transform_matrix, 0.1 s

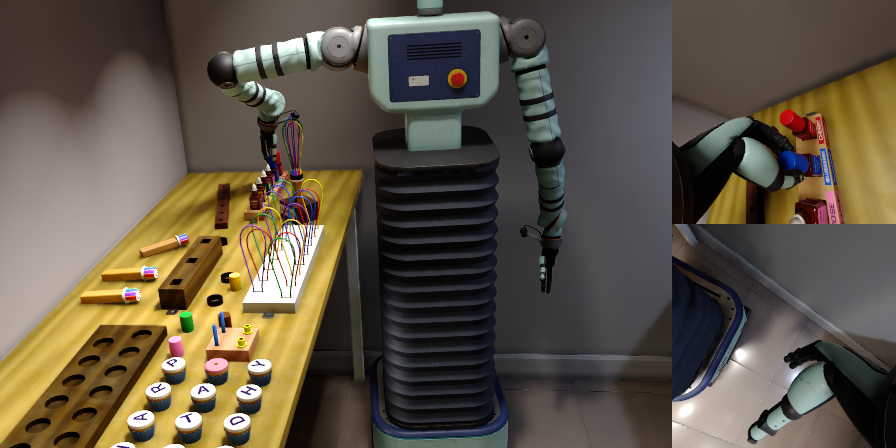R 55 -335 555, -67 24 -70, 64 -27 -72, 81, tips 13 -10 103, 18 89 104, 3 90 105. L 295 477 921, -17 -10 -98, -86 -48 19, 22, tips 13 -21 105, 20 -56 105, 6 -56 106. Base. Camera -1944 196 1588, 93 4 -37, 2 -100 -6
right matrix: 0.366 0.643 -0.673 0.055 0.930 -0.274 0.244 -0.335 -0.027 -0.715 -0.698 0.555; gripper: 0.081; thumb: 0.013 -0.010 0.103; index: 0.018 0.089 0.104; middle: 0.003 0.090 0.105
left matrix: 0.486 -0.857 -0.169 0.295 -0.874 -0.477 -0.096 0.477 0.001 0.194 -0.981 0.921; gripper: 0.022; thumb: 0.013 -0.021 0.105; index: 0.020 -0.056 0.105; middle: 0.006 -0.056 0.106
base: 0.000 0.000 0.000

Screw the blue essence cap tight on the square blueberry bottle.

right matrix: 0.366 0.643 -0.673 0.055 0.930 -0.273 0.245 -0.335 -0.026 -0.716 -0.698 0.555
left matrix: 0.146 -0.969 -0.199 0.295 -0.989 -0.142 -0.034 0.477 0.004 0.202 -0.979 0.920; gripper: 0.005; thumb: 0.014 -0.034 0.101; index: 0.019 -0.051 0.104; middle: 0.006 -0.051 0.104
